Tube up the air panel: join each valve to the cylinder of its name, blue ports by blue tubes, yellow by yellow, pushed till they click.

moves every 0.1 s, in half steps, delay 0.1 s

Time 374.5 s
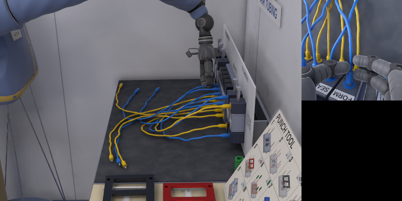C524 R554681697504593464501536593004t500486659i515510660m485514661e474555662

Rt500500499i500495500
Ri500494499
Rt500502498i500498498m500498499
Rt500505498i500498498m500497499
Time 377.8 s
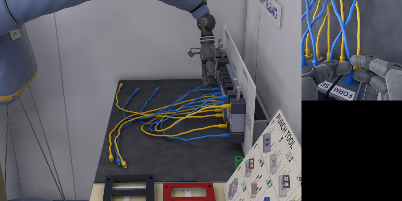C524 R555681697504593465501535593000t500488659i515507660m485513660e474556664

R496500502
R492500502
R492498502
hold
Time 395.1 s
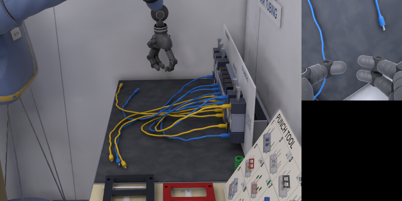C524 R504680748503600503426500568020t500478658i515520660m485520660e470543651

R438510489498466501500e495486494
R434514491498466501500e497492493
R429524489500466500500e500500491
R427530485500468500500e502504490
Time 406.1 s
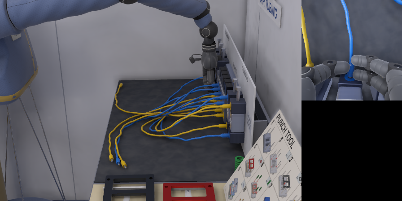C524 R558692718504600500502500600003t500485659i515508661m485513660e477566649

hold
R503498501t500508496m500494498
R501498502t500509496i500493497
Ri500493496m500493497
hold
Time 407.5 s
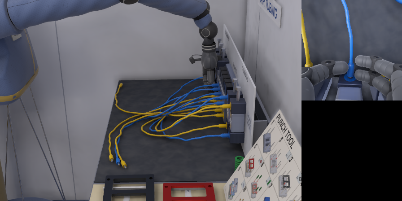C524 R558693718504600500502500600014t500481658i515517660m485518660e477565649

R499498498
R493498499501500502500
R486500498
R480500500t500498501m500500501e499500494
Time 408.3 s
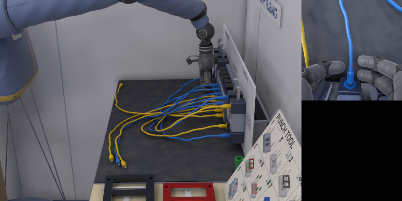C524 R554693718504600500502500600023t500475659i515520660m485521660e477564647

R498498501
hold
hold
Rt500504500i500495500m500495500
hold
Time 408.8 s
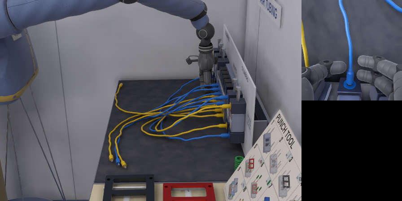C524 R554693718503600500502500600020t500478659i515520660m485521660e477564647

Rt500504500m500495500
Rt500504500i500495500m500495500
Ri500495500m500495500
Rt500504500i500495500m500495500
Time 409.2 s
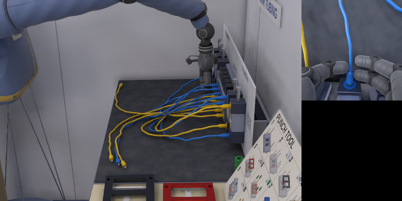C524 R554693718503600500502500600009t500483659i515514660m485515660e477564647

Rt500504500i500495500m500501500
Rt500505499i500495500m500501499
Rt500505499i500495500
Rt500500499i500495500
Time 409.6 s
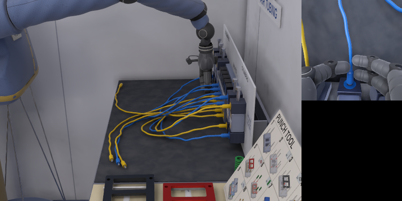C524 R554693718503600500502500600004t500486660i515510660m485515660e477564647

Rt500501499i500499500
Rt500503497i500498498m500498499
Rt500506497i500497498m500496499
Rt500507496i500496497m500496498
hold
R496496502
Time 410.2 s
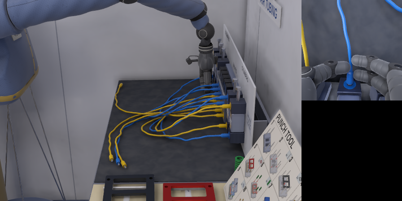C524 R554693718503600500502500600002t500486659i515508660m485514660e477564647

hold
hold
R499498503
R501498502
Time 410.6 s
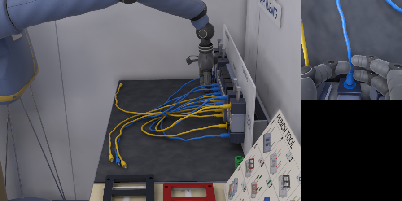C524 R554693718503600500502500600002t500487659i515508660m485514659e477564646

hold
R498494501
hold
Rt500505497m500497499
R501496502
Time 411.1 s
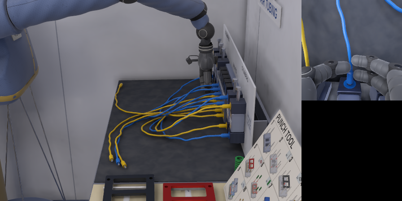C524 R554693718503600500502500600002t500487659i515508660m485514659e477564647

hold
hold
R504496500t500507496i500495498m500496498
R508496498t500511494i500492496m500492496
R513496499t500513492i500490495m500490495
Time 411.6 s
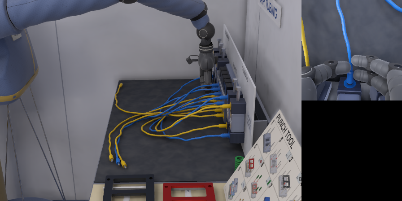C524 R554693718503600500502500600001t500487659i515508660m485514659e477565647

R515496500t500513492
R518496501i500490495m500490495
R518496501
R518496501
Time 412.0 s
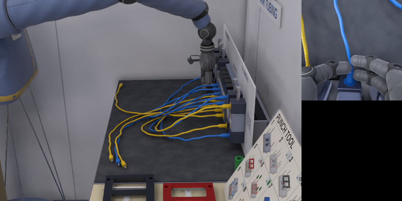C524 R556693718503600500502500600000t500488659i515507660m485513659e477565648

R518496501m500490495
Rt500513492
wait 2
R512496501
R504496500
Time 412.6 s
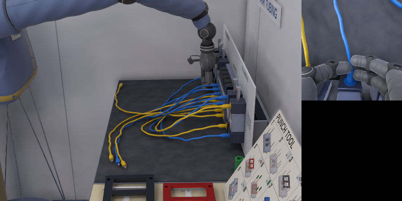C524 R556693718504600500502500600000t500488659i515507660m485513659e477566648

R498496501
R495496503
R493496503
R495496503
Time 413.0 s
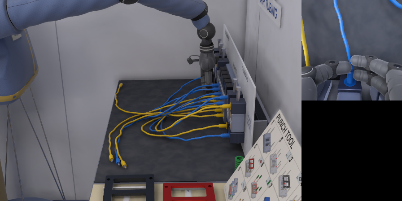C524 R555693718504600500502500600000t500488659i515507660m485513659e477565647

Rt500512493i500491495m500491496
Rt500508495i500494497m500494498
Rt500506496i500495497m500495498
R498498501t500502497i500499499m500498499
Rt500495499i500507500m500503500
R498496501t500491499i500513500m500507500
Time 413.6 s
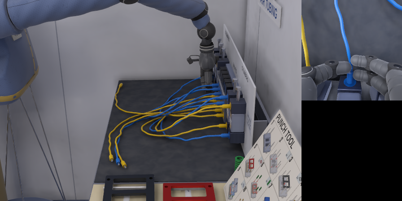C524 R555693718503600500502500600000t500487659i515507660m485513660e477565647

R498492501t500492500i500513501m500507501
R492480502t500494500i500509500
R484464499t500498500i500503500m500502500
R476446491e490464483
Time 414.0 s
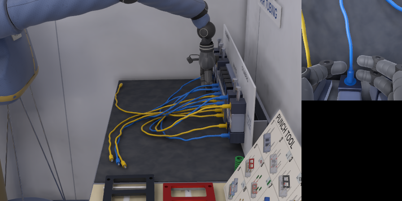C524 R555691718503600500502500600019t500479658i515520660m485520660e477564646

R467434482e486454469
R458428467500502500500e481448449
R448430449500506500500
R442440437501512502500
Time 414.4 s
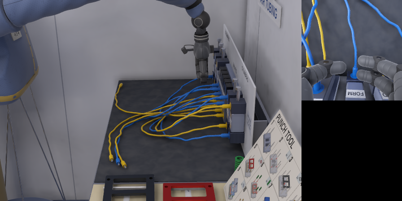C524 R548678714504600500503500600020t500478658i515521660m485521660e473553637

R440452428499518503500
R440464422499524503500
R439472420499526503500e471484410
R440478418501528502500e467486410
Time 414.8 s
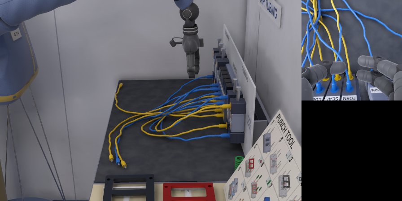C524 R534667696504600500518500598020t500478658i515521660m485521660e465543612

R439484416501530502500e467494410
R438492414499530503500e467504410
R440494413499532503500e464506413
R442500412499532503500e460508415
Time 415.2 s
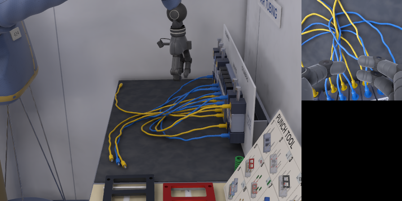C524 R521664677504600499539499592020t500478658i515521660m485521660e456542591

R442502412499532503500e459512416
R444506413498534501500e459518416
R444508413498534501500e455518417
R444512413501532502500e451520419
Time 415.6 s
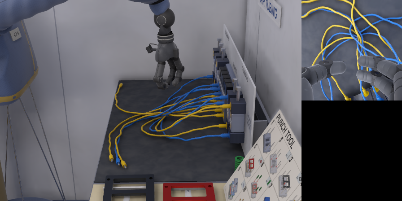C524 R508666658504600498561499579020t500478658i515521660m485521660e446544572

R444514413501532502500e448522421
R446516412498532501500e447524423
R448520412498532501500e443526425
R449522413498530501500
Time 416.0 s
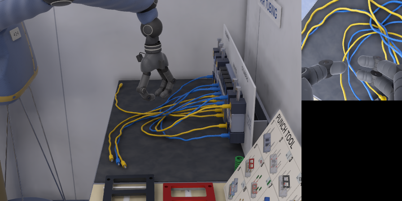C524 R497669638503600498578499562020t500478658i515521660m485521660e433549555

R449524413498528501500
R451528413501526502500
R453532414500526500500e434538434
R454534415498524501500e436534442
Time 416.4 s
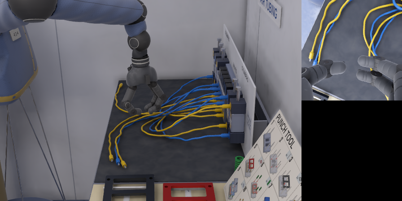C524 R487675621502600498589499546020t500478658i515521660m485521660e422555542

R457536416498520501500e434540443
R460542417e432546443
R462546418e435546451
R470546430e447542461
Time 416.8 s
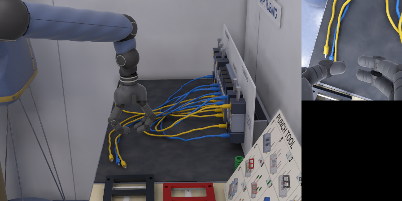C524 R477685600501600497594500533020t500478658i515521660m485521660e403566527

R478542442e458534471
R485536458
R490530469
R495522480
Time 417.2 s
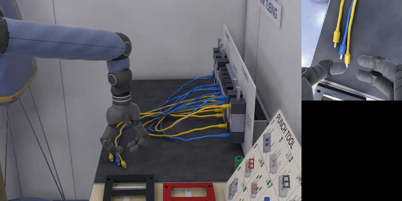C524 R473693589501600497594500534020t500478658i515521660m485521660e397570523

R496516486
R497506495
hold
hold
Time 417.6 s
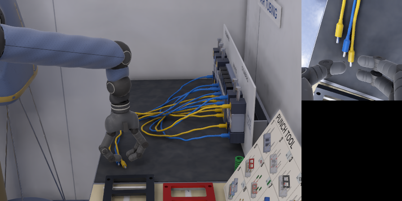C524 R473698585501600497594500534020t500478658i515521660m485521660e395573522

hold
hold
R497506503
R497516503
R497522503
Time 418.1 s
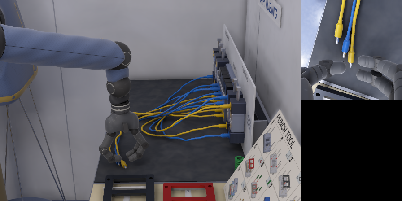C524 R472700585501600497594500534020t500478658i515521660m485521660e396574522

R496522502e504522498
R496518502e500530496
R499512503500498500500e501524497
R515506508500488500500
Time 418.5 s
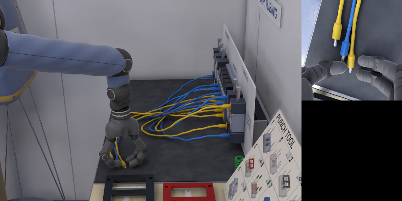C524 R472704585501600497594500534020t500478658i515521660m485521660e397577521

R532498516500476500500t500500501
R534496522500470500500
R526496523499470498500
R521496521499470498500
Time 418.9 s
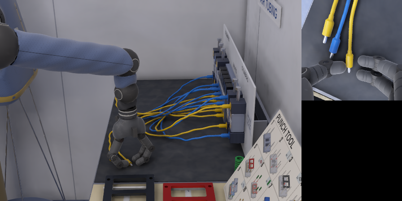C524 R478705589501600497587500550020t500478659i515521660m485521660e402577524

R520496524500470500500
R519498527500470500500
R517498527500470500500e525490515
R515496528499470498500
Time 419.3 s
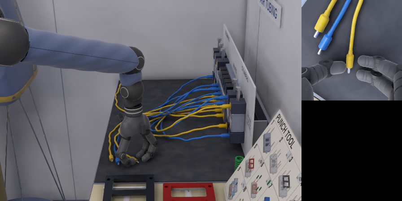C524 R483705594502600498571500570020t500478659i515521660m485521660e409575528

R512494525499472498500
R494498520500482500500
R475498514
R468498512500502500500
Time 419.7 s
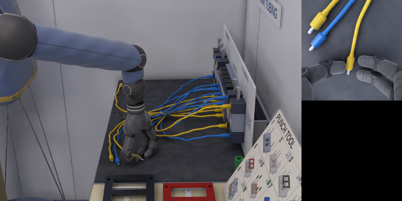C524 R483705598503600498560500580020t500478659i515521660m485521660e411574530

R472498515500504500500
R484498512
R494496505500502500500
hold
